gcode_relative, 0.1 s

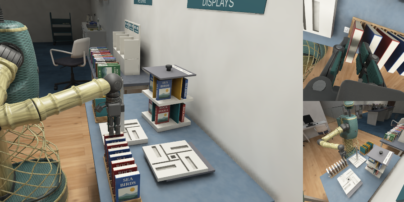R 513 -621 166, 0 0 -100, -10 -100 0, 27. Base. Camera 275 -1562 725, 38 84 -39, 92 -40 4

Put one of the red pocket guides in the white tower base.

G91 G1 X0.3 Y-0.2 Z-9.1
